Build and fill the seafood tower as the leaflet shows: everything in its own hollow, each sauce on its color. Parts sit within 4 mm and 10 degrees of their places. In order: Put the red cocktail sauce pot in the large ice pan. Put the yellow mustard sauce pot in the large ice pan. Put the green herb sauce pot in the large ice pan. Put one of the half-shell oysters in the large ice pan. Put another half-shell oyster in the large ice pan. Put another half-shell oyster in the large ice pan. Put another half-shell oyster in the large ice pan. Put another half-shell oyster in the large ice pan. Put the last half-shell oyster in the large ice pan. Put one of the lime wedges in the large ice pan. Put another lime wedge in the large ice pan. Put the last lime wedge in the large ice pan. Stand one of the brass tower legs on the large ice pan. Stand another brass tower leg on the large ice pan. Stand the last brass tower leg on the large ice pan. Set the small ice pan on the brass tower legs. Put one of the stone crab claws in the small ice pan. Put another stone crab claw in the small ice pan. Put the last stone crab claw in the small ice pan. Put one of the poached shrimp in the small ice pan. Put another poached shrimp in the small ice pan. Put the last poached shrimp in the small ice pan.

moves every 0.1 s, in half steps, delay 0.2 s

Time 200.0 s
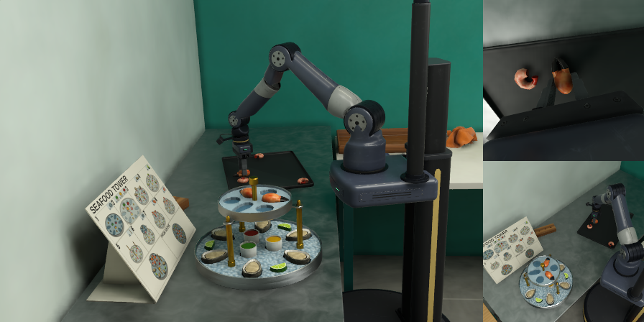C518 R490681767500600500472500596033e537560732

R503414467500498500500
R502424436
R501432407500496500500
R501440392500492500500
R503446386500490500500
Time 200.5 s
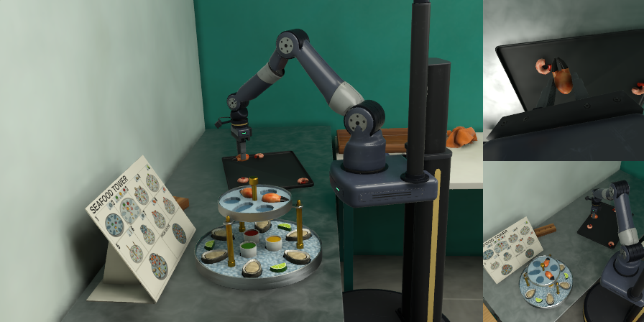C518 R490661757500600500470500596033e545546720

R503452383498488499500
R502454380498486499500
R501456379497486500500
R502458380497486500500
R502462380498486499500
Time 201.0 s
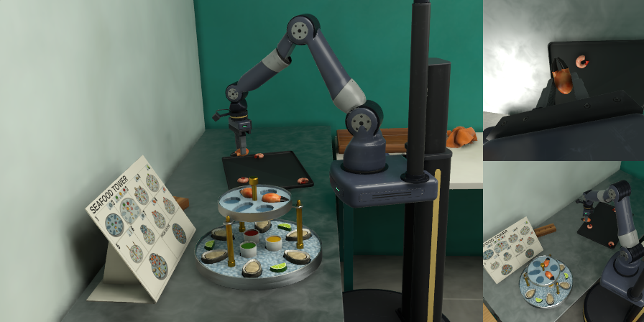C518 R490647726500600501460499592033e553534702

R501462379500486500500
R502462377500486500500
R502464377497486500500
R502466377497486500500
R501466379498486499500
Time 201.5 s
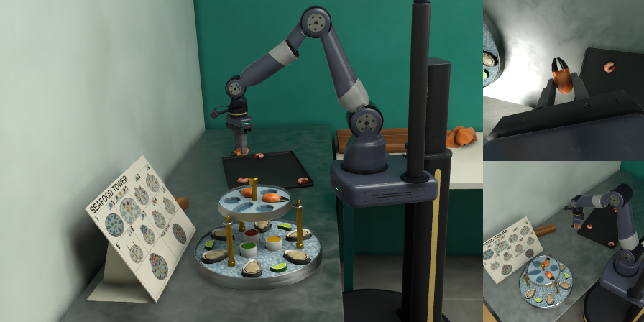C518 R491637693500600501449499586033e560529688

R500468376498486499500
R500468376497486500500
R502470377499486502500
R502470374500486500500
R500472376498486499500
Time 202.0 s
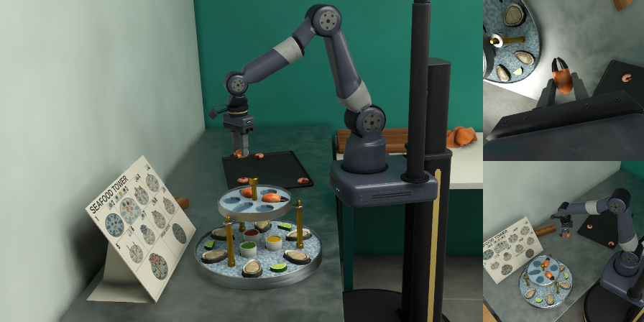C518 R491628660500600500438500578033e563529678

R500472376498486499500
R501474379497486500500
R502474377497486500500
R502476377500486500500
R502478374500488500500
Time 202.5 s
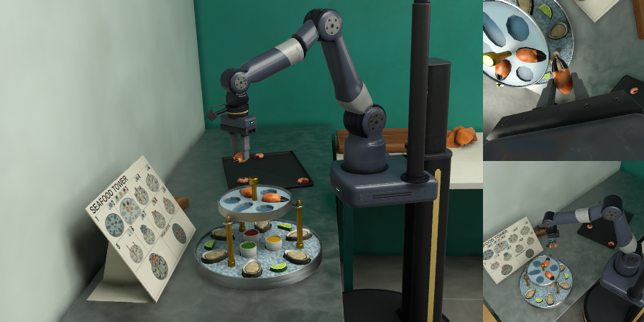C518 R492621626500600500428500570033e559533665

R502480377497490500500
R502486390497492500500
R503494406500494500500
R501512437
R502530471
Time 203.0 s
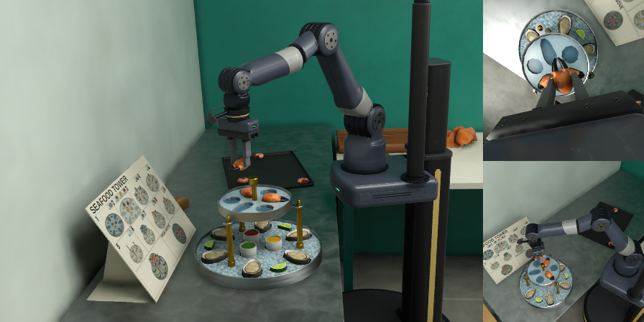C518 R492616594500600500422500562033e553544647

R502556491497500500500
R503576500
R500568503
R500548503
R502524504
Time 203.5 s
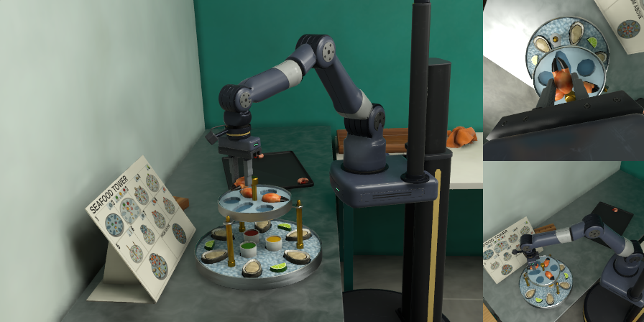C518 R492630587501600500421500562033e551549643

hold
hold
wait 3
R502498504
R503498505
hold
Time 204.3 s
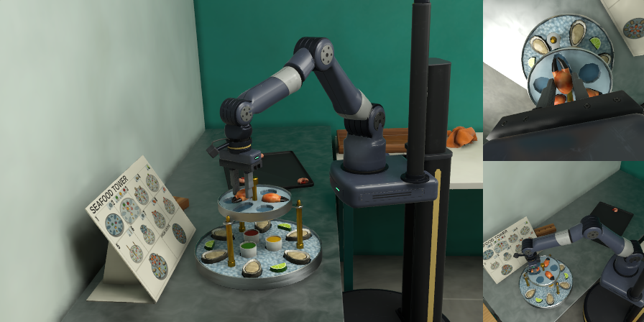C518 R492634587500600500421500562033e550549643

hold
hold
R502508501500498500500
R503520502
R503524502
R502522501
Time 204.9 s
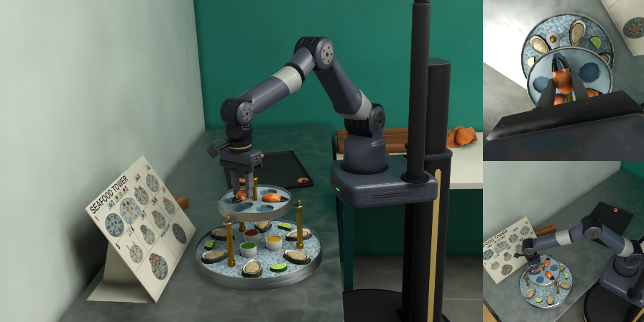C518 R492636587500600500421500561033e550550642

R502518501
R502514501
R502508504
R502502504499500502512
hold
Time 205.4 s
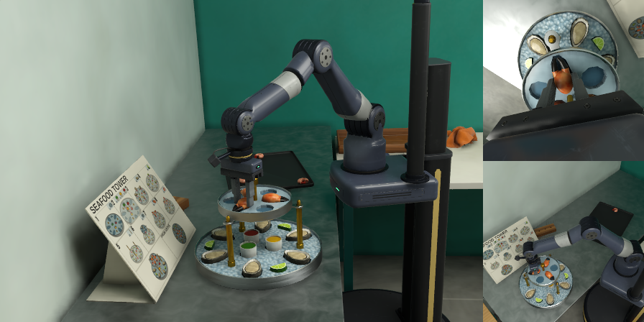C518 R492641587500600500421500561033e549551641

R502498501
hold
hold
hold
R502480501
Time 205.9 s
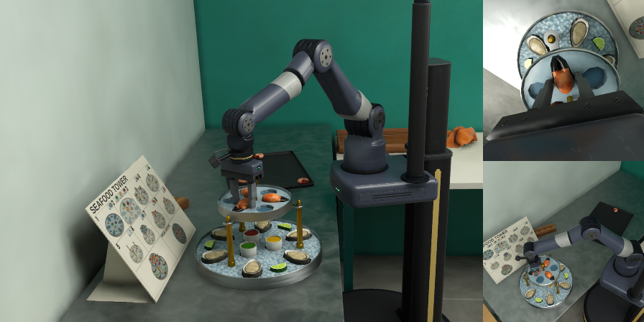C518 R492642587500600500421500561045e549551642

R502460501
R500432503
R502418507
R510424523
R518446545501502498500
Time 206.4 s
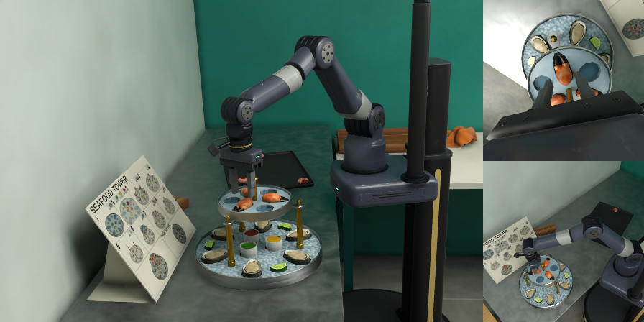C518 R492629588500600500421500561045e552547644

R531470577500506500500
R540490605500508500514
R546502617500510500500
R546512617501514498500
R546520617501516498500
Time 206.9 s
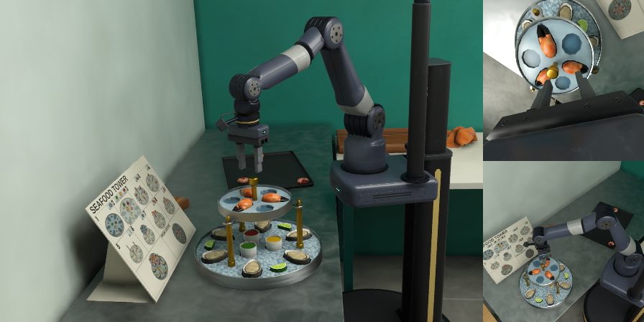C518 R501622609500600499424500565057e562534659

R544524616500516500500
R544526619500516500500
R544526616503518500500
R544530616503518500500
R543532614500516500500
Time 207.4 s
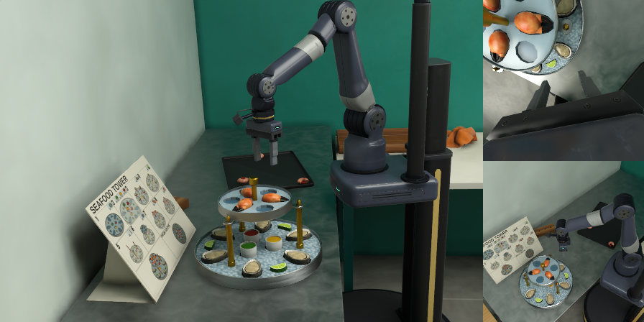C518 R513629640500600500435500576059e575525675

R544534616500516500500
R544536613503518500500
R542538612503518500500
R543540614500518500500
R541540613500516500500
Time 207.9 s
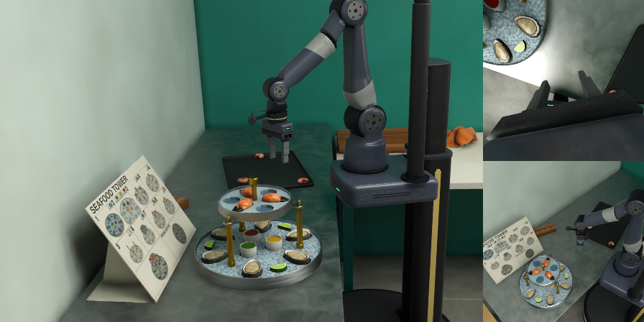C518 R524639671500600500448500586059e584523685

R541542610503516500500
R541546610503516500500
R541548610503518500500
R539550609503518500500
R539554606503516500500
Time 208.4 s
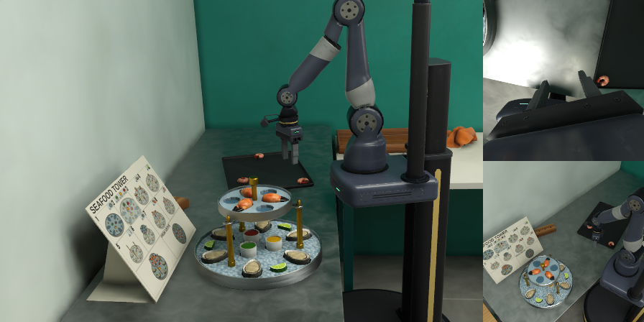C518 R536651700500600499463501593059e582523691

R539558606503516500500
R537562602503514500500
R533568591503512500500
R527572579503510500500
R518560552503506500500
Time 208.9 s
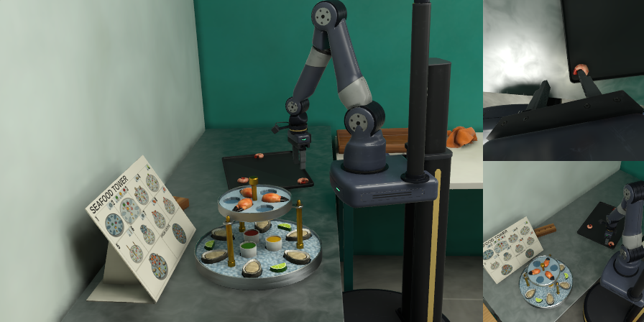C518 R546668727500600499477501597059e568529711

R509546527501504498500
R501524511
R499508504
R500500500502500501500
hold
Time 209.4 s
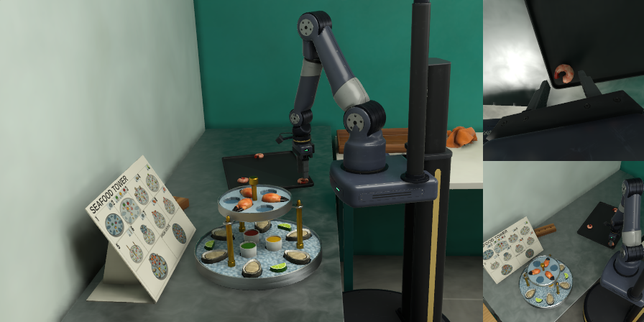C518 R549677735500600500480500598059e561536722

hold
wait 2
R497500500
R497502500
hold
hold
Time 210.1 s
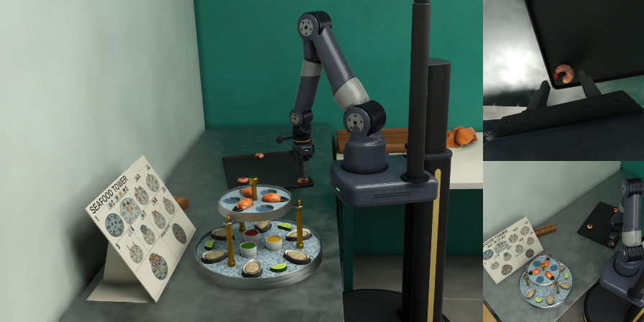C518 R548678735500600500480500598059e561537722

hold
R501512498500498500500
R501522498500496500500
R500524500500496500500
R500520500500498500481
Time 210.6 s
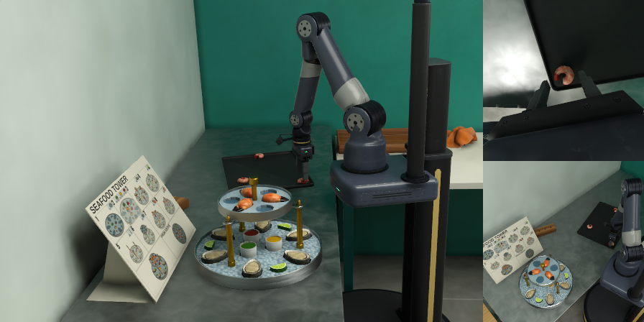C518 R548680734500600500479500598059e559539724

R500514500
R500508500
hold
hold
hold
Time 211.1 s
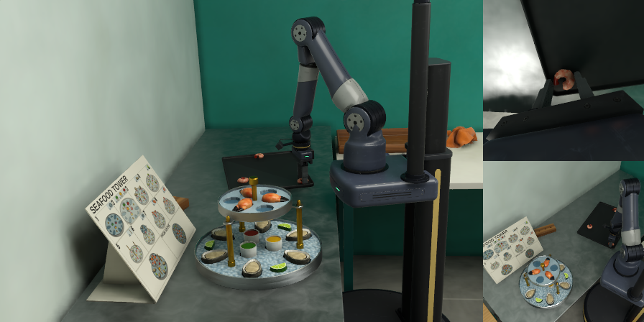C518 R548683735500600500478500597043e556541727

R501502498500500500496
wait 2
R501482498
R499460494
R494430478500498500500
R486408456500494500500
R479406430500490500500
R473420408498486499500
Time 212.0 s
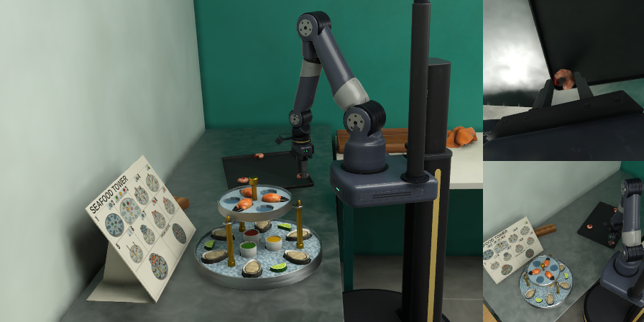C518 R547672732500600500477500597042e567531713

R468430394497482500500
R466440387497480500500
R465450386497480500500
R463454382497480500500
R464460378497478500500
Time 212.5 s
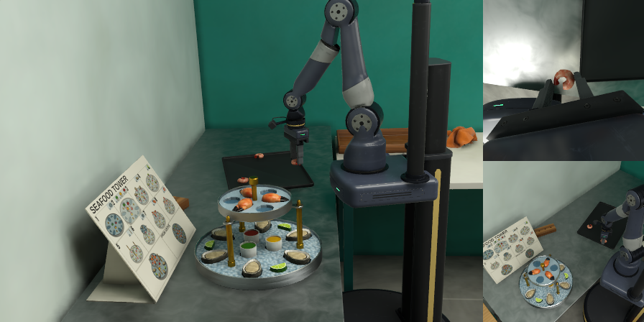C518 R539653705500600501463499593042e584523691

R464464378497478500500
R462468376497480500500
R461472378498480499500
R460474375498478499500
R461476378497480500500
